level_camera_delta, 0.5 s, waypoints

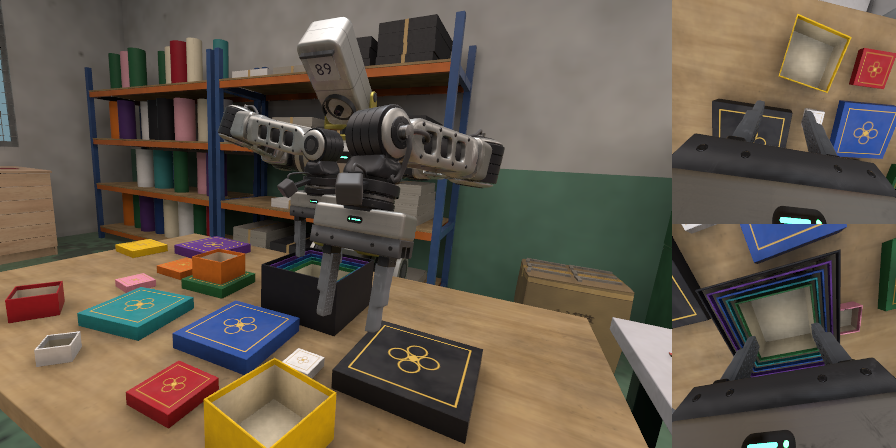R -25 184 634, 0 100 -1, -88 1 48, 74. L 24 172 359, -12 98 -19, -85 0 52, 54. Base. Camera 1097, 1 19 98, 100 -5 0

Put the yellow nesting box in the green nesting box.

R390478521500500500500 L434519449474509518500 B500500500
